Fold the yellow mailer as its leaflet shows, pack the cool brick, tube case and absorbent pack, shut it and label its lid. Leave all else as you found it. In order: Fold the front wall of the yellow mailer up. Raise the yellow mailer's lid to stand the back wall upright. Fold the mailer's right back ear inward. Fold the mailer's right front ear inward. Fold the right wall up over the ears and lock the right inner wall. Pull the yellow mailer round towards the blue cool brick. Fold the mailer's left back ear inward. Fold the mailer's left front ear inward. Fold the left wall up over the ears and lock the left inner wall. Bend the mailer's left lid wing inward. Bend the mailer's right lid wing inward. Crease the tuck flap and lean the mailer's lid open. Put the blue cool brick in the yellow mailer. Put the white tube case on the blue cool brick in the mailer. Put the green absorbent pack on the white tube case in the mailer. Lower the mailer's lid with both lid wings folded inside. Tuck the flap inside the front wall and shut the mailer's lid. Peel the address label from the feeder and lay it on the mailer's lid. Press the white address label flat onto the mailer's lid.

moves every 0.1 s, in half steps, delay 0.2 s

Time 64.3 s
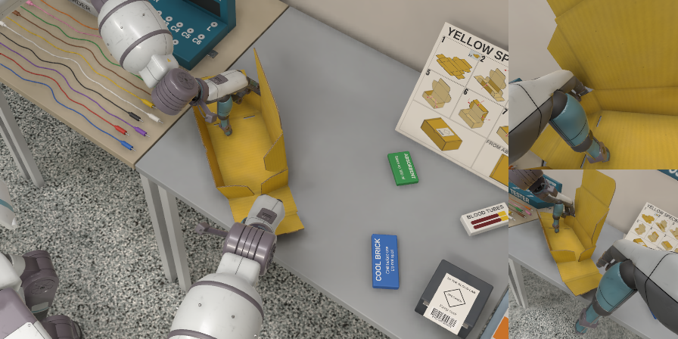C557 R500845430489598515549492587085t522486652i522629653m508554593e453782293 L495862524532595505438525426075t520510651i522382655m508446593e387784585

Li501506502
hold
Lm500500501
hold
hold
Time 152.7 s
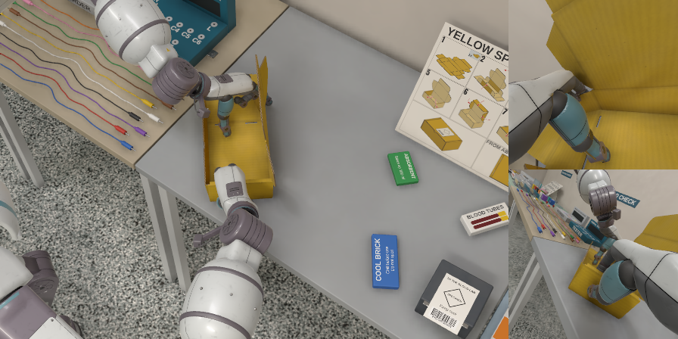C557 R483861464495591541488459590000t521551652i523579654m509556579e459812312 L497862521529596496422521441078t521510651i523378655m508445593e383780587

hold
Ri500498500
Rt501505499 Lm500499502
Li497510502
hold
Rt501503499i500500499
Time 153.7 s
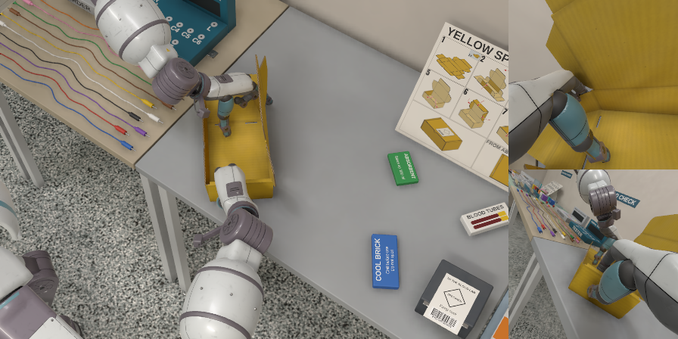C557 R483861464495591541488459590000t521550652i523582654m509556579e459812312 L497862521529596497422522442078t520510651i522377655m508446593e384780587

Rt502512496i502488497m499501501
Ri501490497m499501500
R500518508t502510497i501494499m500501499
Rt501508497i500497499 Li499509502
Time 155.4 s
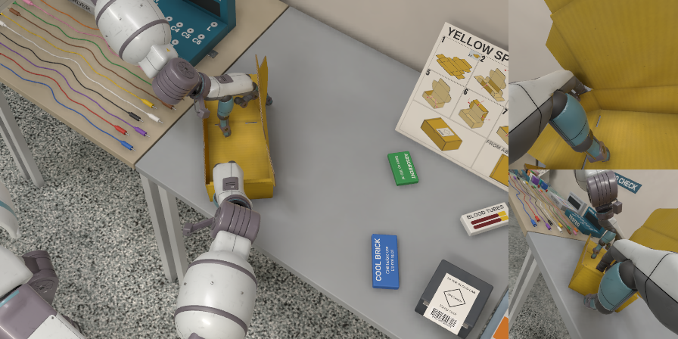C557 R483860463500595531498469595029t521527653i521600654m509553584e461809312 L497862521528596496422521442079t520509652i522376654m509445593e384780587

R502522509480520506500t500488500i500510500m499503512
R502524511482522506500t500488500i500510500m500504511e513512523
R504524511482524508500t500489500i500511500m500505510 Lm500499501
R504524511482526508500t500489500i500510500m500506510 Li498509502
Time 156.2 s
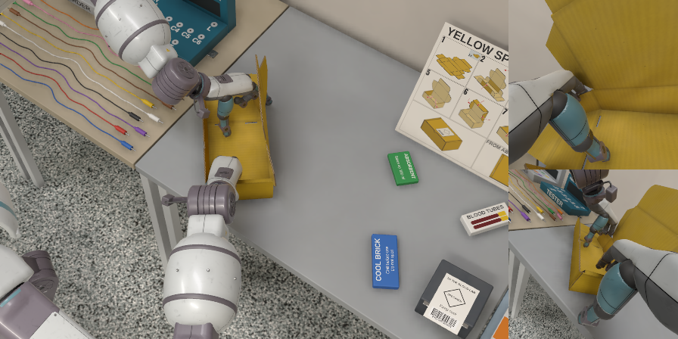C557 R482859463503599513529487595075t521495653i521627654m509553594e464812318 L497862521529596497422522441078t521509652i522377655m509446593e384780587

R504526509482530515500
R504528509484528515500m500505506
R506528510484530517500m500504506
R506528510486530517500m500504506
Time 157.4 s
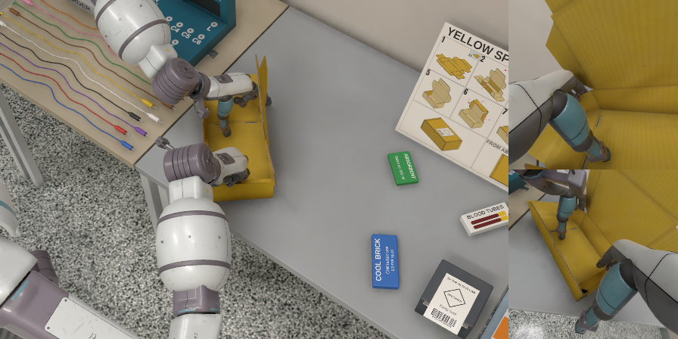C557 R480858467489599501579508561085t522487651i521628653m508555594e469821335 L497862521529596497422522442076t521509652i522379655m509446593e384780587

R505530505499530512500m501501504
R507530506499530512500e498518520
R507530504499530512500 Lm499498502
R506530501499528512500m500500503
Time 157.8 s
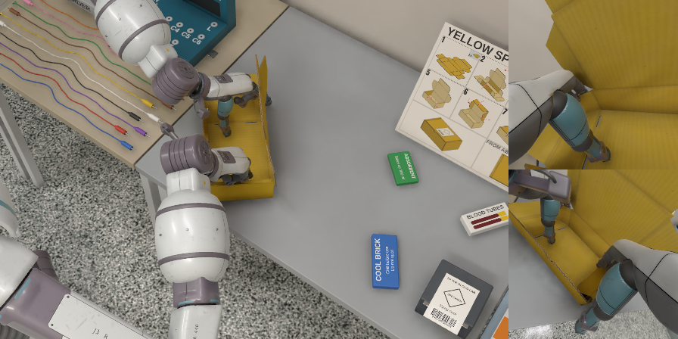C557 R480857469485599505590512542085t522487651i521628653m508555594e469825342 L497862521529596497422522442077t521510652i522379655m509446593e384780587

R506530499502524509500
R507530497503522507500m500500501 Lm500498502
R507530497501522504500 Li497509501
R509530496501522504500i500502499m501500500
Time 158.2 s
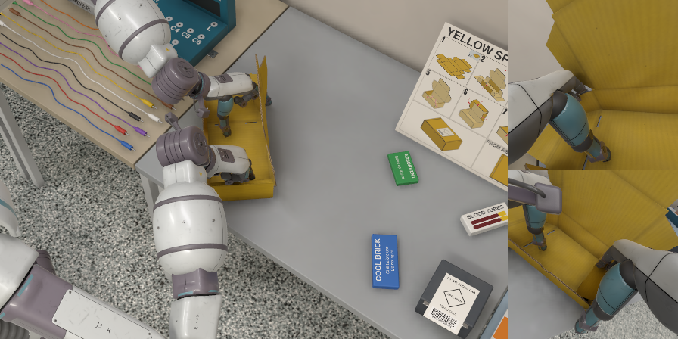C557 R480857470486599508596512527085t522487651i522628653m508554596e469828346 L497862521529596497422521441077t522510652i523379655m508446593e384780587

R509530496501522504500
R508530493503518507500i500503499m501500499 Li497510502
Ri500505498
Ri499506498m501500498 Li497509502
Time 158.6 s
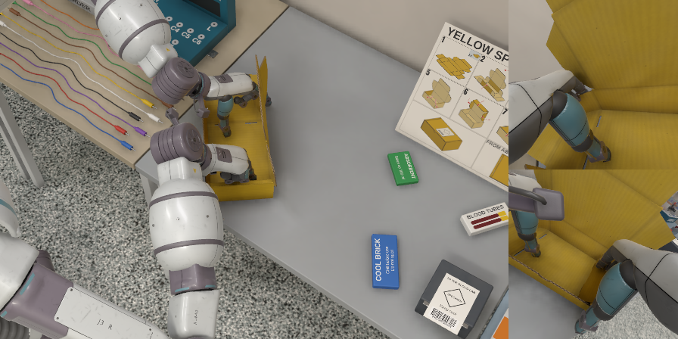C557 R481858471490599510598508516083t522487651i522626654m508554595e469830349 L497863521529596496422521442076t522510652i523380655m508446593e384780587

R505528489m501500498 Lm500498502
Ri499505498 Li497510502
Rm501500498 Li497511502
hold
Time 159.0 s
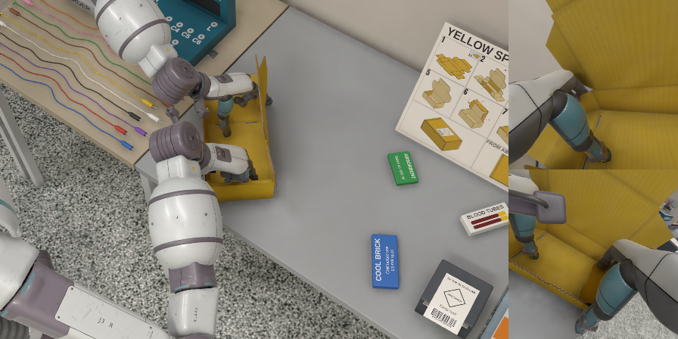C557 R481858472490599510599508515086t522487651i522630653m508555594e469830350 L497862521529596496422522442079t522511651i522376654m508446593e384780587

Ri499502499 Li498511502
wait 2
Rm502499499
Li498509501
Ri499502499
Ri499502499m501499499 Li498508501
Li498508502
Rm501498499 Li498507501
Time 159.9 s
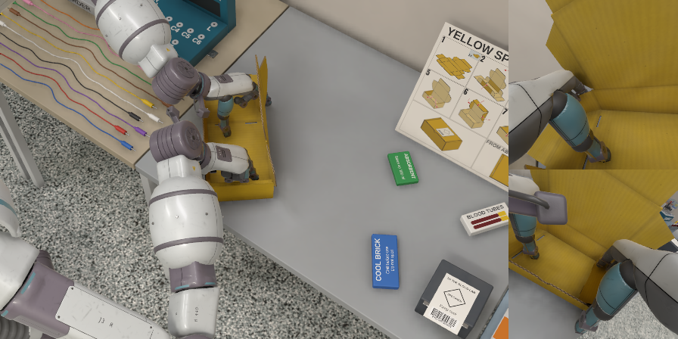C557 R482858472490599509598508515085t522487651i522630653m509555593e469830350 L497863521529596496422521442077t522510652i522380655m508445593e384780587

hold
hold
Rm501499498 Li498509502
Li498508502
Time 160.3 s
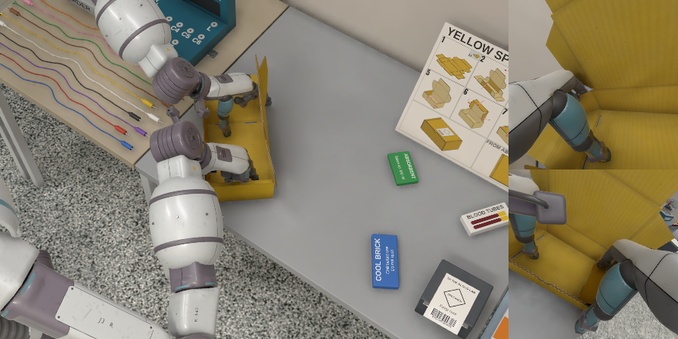C557 R482858472490599510598508515085t522487651i522629653m509554593e469830350 L497863521529596496421521442077t522510652i522380655m508445593e384780587

hold
Lm500499501
Li499511502
hold
hold
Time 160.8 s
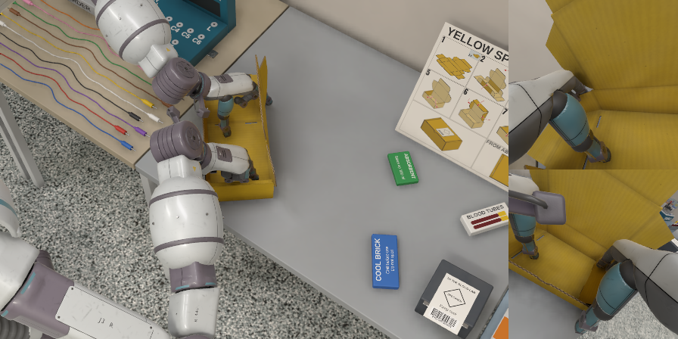C557 R482858472490599510598509515085t522487651i522629653m508554593e469830350 L497862521529596496422521442078t522511651i522378655m508446593e384780587

hold
Rm501500498 Lm500498502
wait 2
Ri499503498
hold
Li499508502
hold
Rm501499499
hold
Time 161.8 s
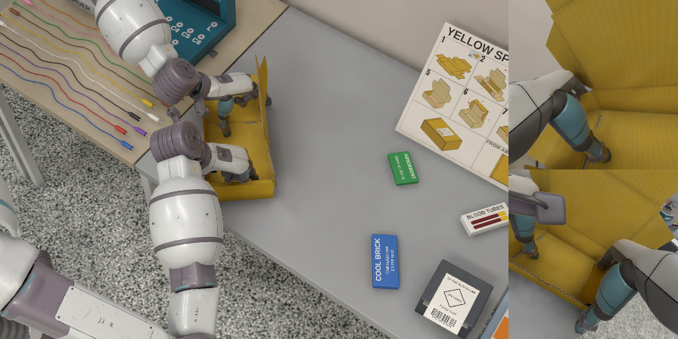C557 R482858472490599510598508515085t522487651i521628653m508555592e469830350 L497862521529596497422522442079t522511651i522377655m509446593e384780587

Ri500505497m502499500 Li498511502
Ri500506497 Li498510502m500497502
hold
Ri499507496m501499499 Li498508501
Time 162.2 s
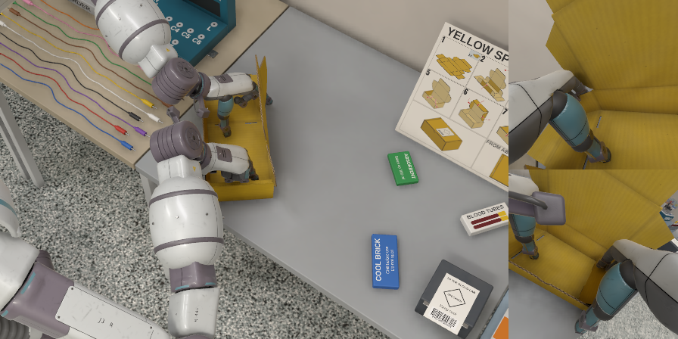C557 R482858472490599510598508515085t522487651i522629653m509554593e469830350 L497862521529596496422522442079t522511651i522377655m509446593e384780587

hold
Ri499507496
Ri499507496
Ri499507496 Li498507501m500499502
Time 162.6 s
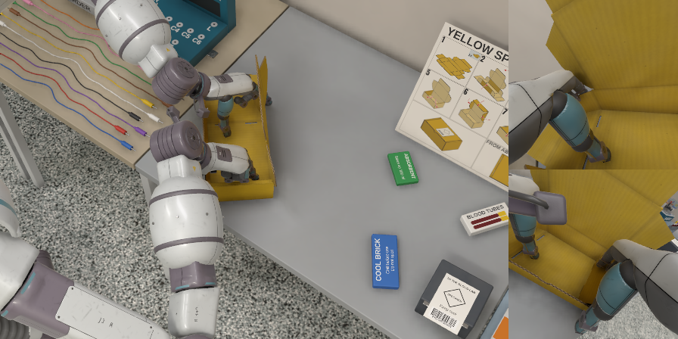C557 R482858472490599509598509515086t522487651i522631652m509554593e469830350 L497863521529596496421521442078t522510652i522379655m509445593e384780587

Li498508502
Li498508502
hold
Rm501499498 Lm499499502
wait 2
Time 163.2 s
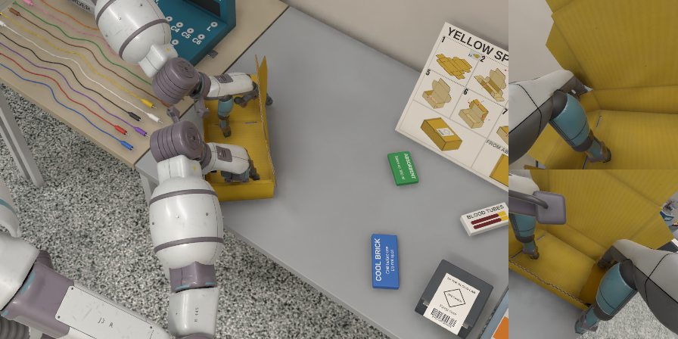C557 R482858472490599509598509515086t522487651i521632652m509554593e469830350 L497862521529596496422521442079t522510652i522376655m509445593e384780587

hold
Lm500499501
hold
Li497509501
R502524490503508507500t500510502i500497501m500500499
R501514494503506503500t500511502i500492503m500500499 Lm500498501
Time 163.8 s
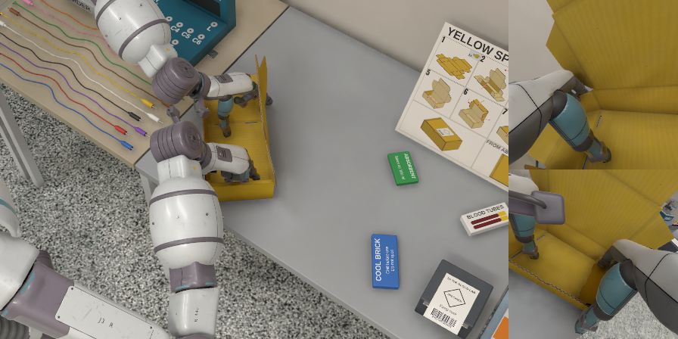C557 R482858472490599510598509515086t522487651i521632652m509554593e469830350 L497862521529596496422522442079t522511651i522377655m508446593e384780587

R500506498504506499500t500510501i500489502m501500500 Li497507501
R502498500507506497500t499506500i499489501m501500500 Li498508502
R504494499511506496500t500508501i500494502m500500499
R507494495518506492500t500518501i500485502m500499496e487500466 Li499508502
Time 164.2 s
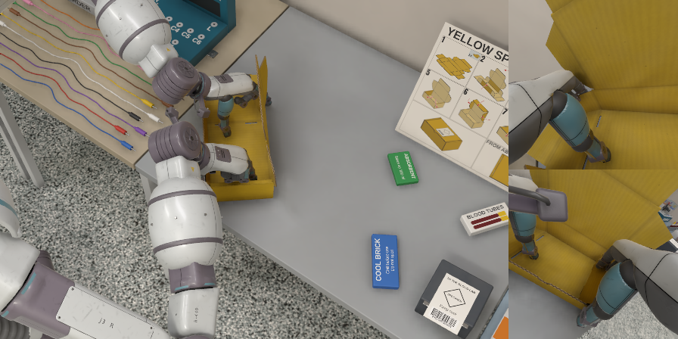C557 R482858471492599510599507515072t522497653i522624655m508555593e469830350 L497863521528596496422521442077t522510652i521380655m509445593e384780587

R508498492521506490500t500499500i500498499m499500500
R508500490521506488500t500499500i500504499m500500501
R508506492517504489500t500505500i500502501m500500499 Li499510502
R507512495510502492500t500515500i500492502m500500496
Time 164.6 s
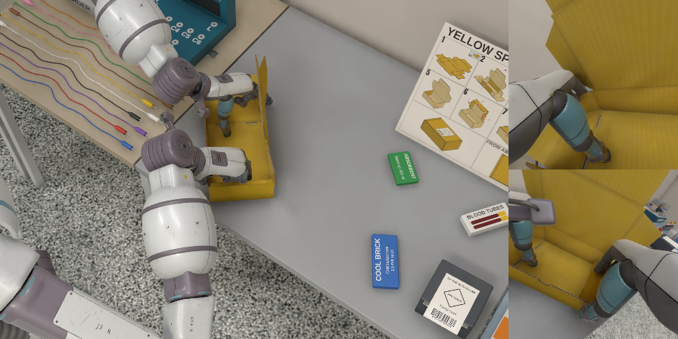C557 R482856471499598522599499511058t522505654i522611656m508554591e466831342 L497862521529596496422521441079t521511651i521377655m509446593e383780587

R506518499t500516500i500487502 Li499509502m499499502
R506522501500502498500t500515500i500488501m500500496 Li499508501
R508526502498502500500t500512500i500495500m500500496
R508524500496502499500t500506500i499501499m500500496
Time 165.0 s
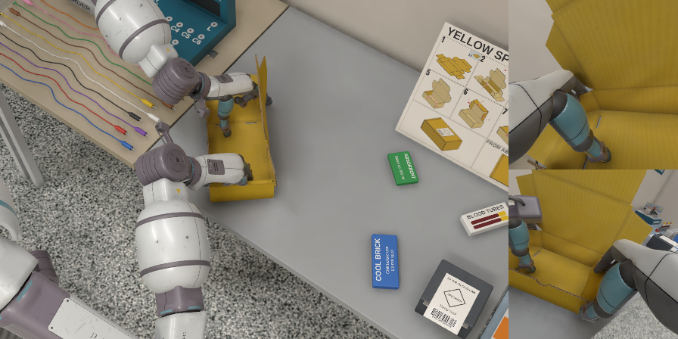C557 R482857470504596529599493510051t522510654i523607658m508554588e463832339 L497863521529596496422521441079t522511652i522377655m508446593e383780587

R508520500492502500500t500502499i499506498m500500496 Li498507502
R508520500486502499500t499500499i499509498m500500496 Li498508502
R508518502480502500500t498499500i499510499 Li498509502m500498501
R508518502477504501500t498498500i499508499
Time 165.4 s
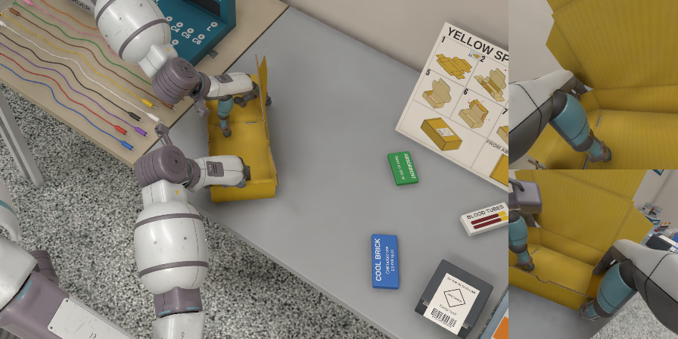C557 R483858470505596526599492509050t523510654i523606657m508555584e464833341 L497863521529596496422521441078t523510652i522376654m508446593e383780587

R506518501479506502500i499506499m500500501e519496541
R504518499479504502500t499499500m500500504 Li499509502
R505518497479502502500t499501500i499503499m500500505
R505516497481502502500t500494500m500500505
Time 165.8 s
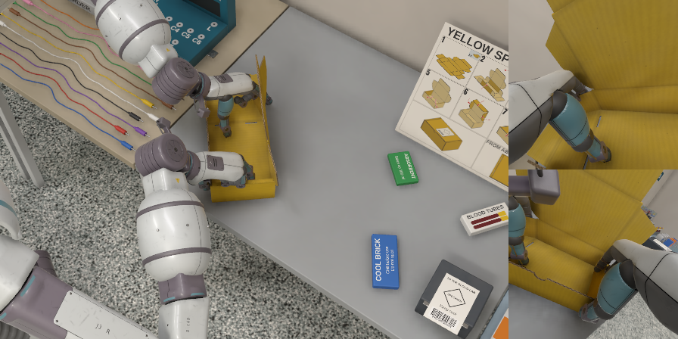C557 R483859469507599513599492508057t522507653i523614656m508555582e467832348 L497863521529596496422521441079t522510652i522377655m508446592e383780587

R507514497485502503500t500493500m500500505
Ri498501499m500500505
Rm500500505
Ri496502499m500501506
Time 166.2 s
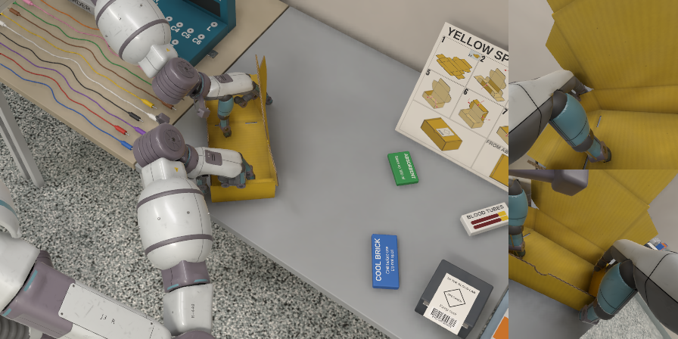C557 R483860468509600502599491508062t521503653i524615656m508554587e469831352 L497863521529596496422521441079t523510652i522376654m508446592e383780587

Ri496502499m500501507 Lm500498502
R506504501500500500500i496502498m500502508 L506504501500500500500i499509501
Ri495502498m500502508 Li499508501
Rm500503508 L506506501t499501501
Rm499503507 Lt496504501i499507502m500499502
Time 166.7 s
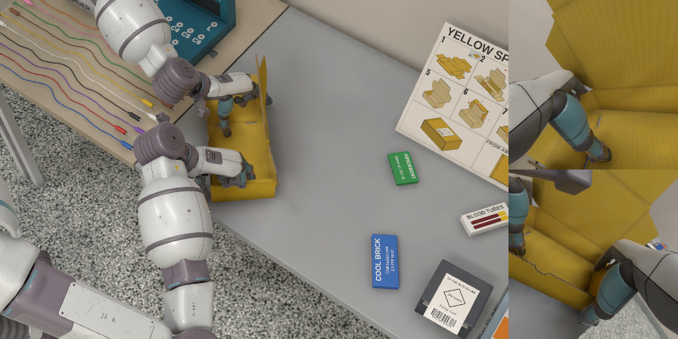C557 R483859468509600502599491509064t521500653i523616654m509553591e469831352 L497862521527596495421519441076t525509652i522379655m508445593e383780587

Lt496504500i499508502
Rm499503507 Lt497504499i500508502
R502510498498504502500i495501500 L500510502
R501512496497506503500i495500500 L497522503503498497500
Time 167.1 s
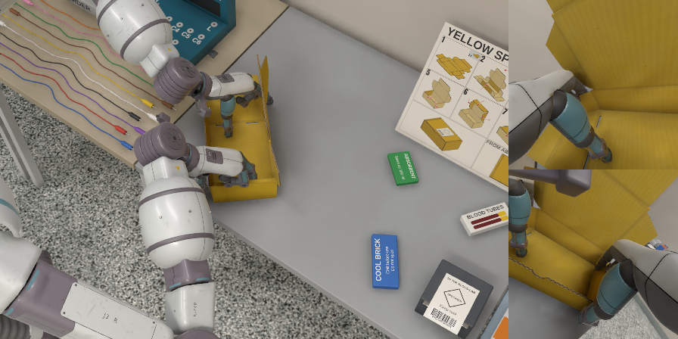C557 R483859468509600502599491510066t521500653i522617654m508554593e469831352 L498862521529596496422521441080t522513652i521378655m509446593e383780587

R501516494495506505500m500502506 L497530505503496495500
R503516495495506503500 L495532505503496497500
Ri494498500 L497532505i499507501e503514497
Ri494497500
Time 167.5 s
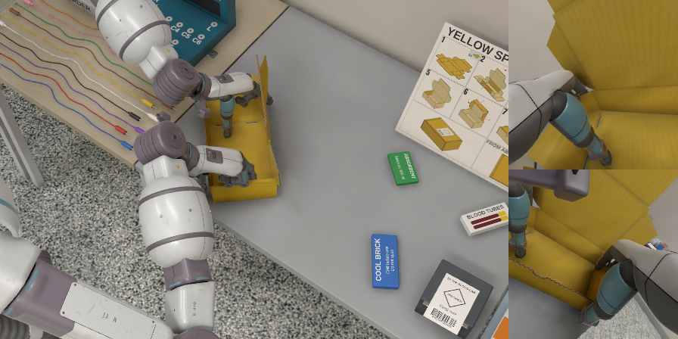C557 R483859468507600501599493509067t521500653i522619654m508555594e469831353 L498862521531595497423523440081t521514652i522379655m509446593e383781587

Rm500501504
Ri494496499
Rm500500504 Li498507501
hold
Ri493495500m500500503
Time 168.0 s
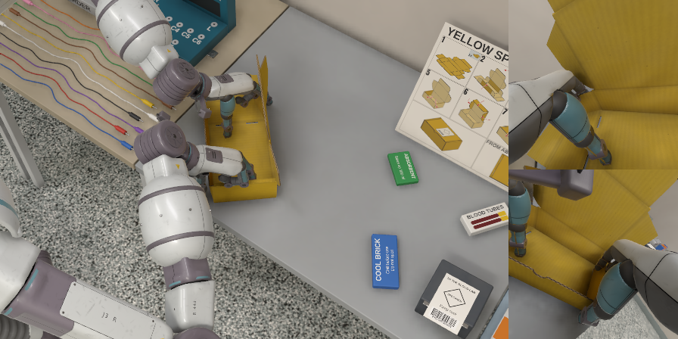C557 R483859468508600501599492509067t521500653i523618654m508555594e470831353 L498863522530595497423522440080t521514652i523380655m509446593e384781587

hold
Ri493495500 Li497507501
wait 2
Ri493495500
Ri492494499m500500503 Lm499498501
hold
Rm500500502 Li498508502
Lt500499500
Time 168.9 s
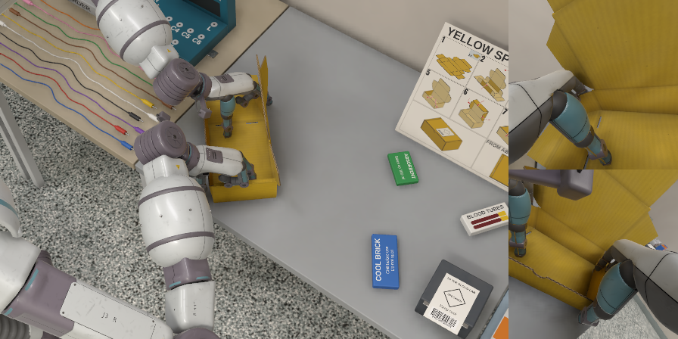C557 R483859468508600501599492510066t521500653i522617654m509554593e470831353 L498863522530595497423522440081t522514652i522381655m508445593e384780587

Li498508501m500499501
Ri492494500
Li497509501
Lm500499502
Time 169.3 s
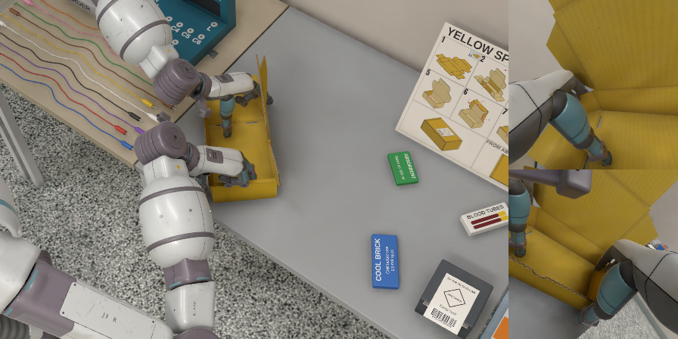C557 R483859468508600501599492510066t521500653i522617654m509554593e470831353 L498863522530595497423522440081t522515651i522381655m508446592e384781587

Lt500498500i497507501
hold
Ri492493499
Lt500497500
Rm500500502 Lt500496501
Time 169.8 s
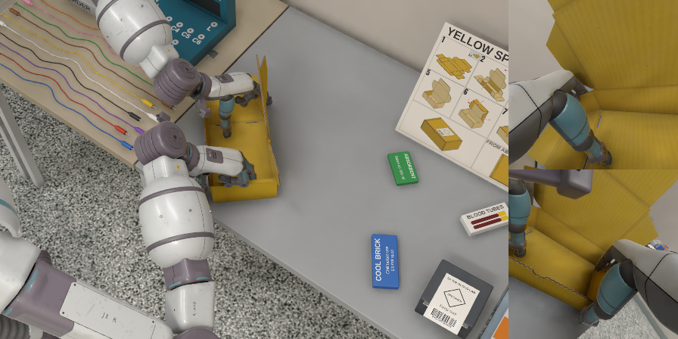C557 R483859468508600501599492510065t521500653i522617655m509554593e470831353 L497863522530595497423522440081t522515651i522380655m508446593e384780587

Lt500494501m500498502
Lt501493502
Li499508502
R501516494i492493500 Li499509502
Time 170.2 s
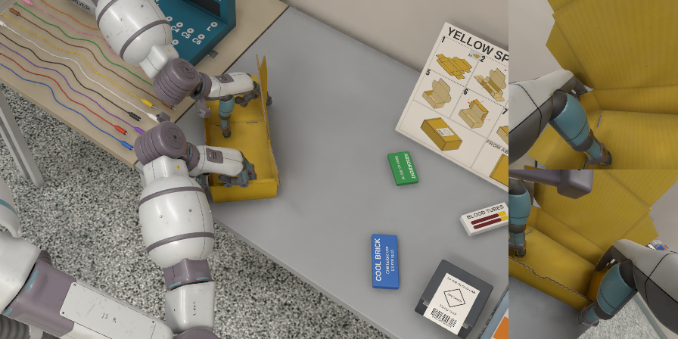C557 R483859468508600501599492510065t521500653i521616654m509554593e470831353 L497863521529596497423521440081t521514651i521380655m509446593e384780587

R501520494 Li499509502
R501526494
R501532494 Lt501494501
R501538494
R501542494 Lm500498501
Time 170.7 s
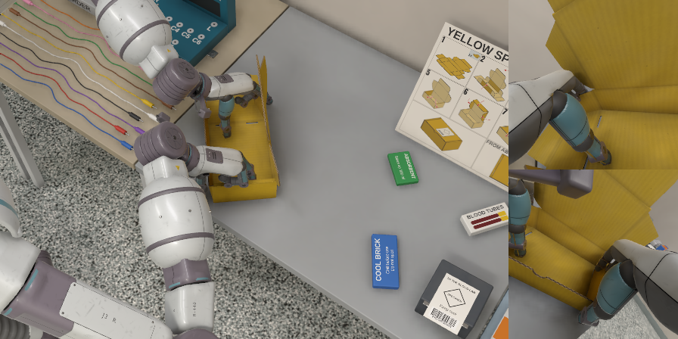C557 R483859468509600501599491510065t521500653i521616655m509554592e469831352 L497863521529596497423522440082t521514651i522377655m509446593e384780587

R501546494
R499548494i492496499m500500505
R499550494
R499552494m500500506 Lt500496501m500498502
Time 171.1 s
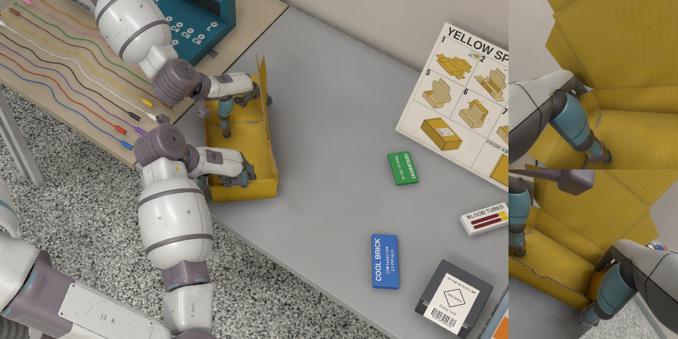C557 R484860468510600502599490510064t521500653i521614655m509555589e469831352 L497862521529596497423522440081t522513651i522377655m509446592e384780587

Ri492497499 Li499511502
Ri492498499m500499508 Lm500498503
Rm500499509
Ri492499499
